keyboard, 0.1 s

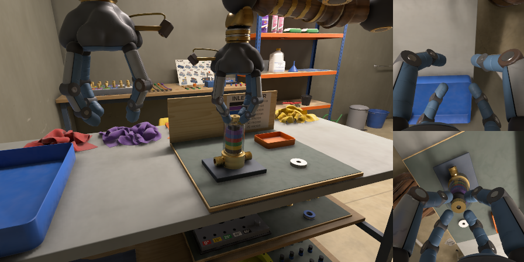R 99 157 585, 0 100 -1, 74 1 67, 38, tips 0 -29 179, 29 -1 179, -1 29 179, -28 0 179. L -159 100 418, 0 100 0, 88 0 -48, 70, tips 0 45 178, 44 0 179, 0 -45 179, -45 0 179. Camera 331, -1 33 95, 100 2 0

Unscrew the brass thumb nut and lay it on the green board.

R> q1 x2 thumb 0 3 0 index -3 0 0 middle 1 -2 0 ring 3 0 -1
